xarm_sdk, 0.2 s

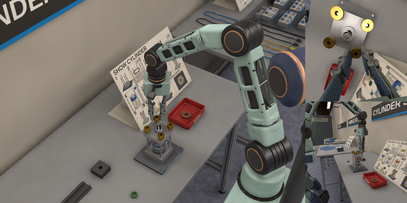R 488 -104 188, 0 1 -100, 84 54 0, 23. Camera -104 858 1289, 40 -62 -67, -85 -53 -1
arm.set_servo_cartesian([488.4, -103.6, 187.8, 179.9, -0.5, 122.9])
arm.set_gripper_position(144)

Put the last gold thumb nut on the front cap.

arm.set_servo_cartesian([488.4, -103.5, 185.9, 180.4, -0.4, 95.4])
arm.set_gripper_position(85)
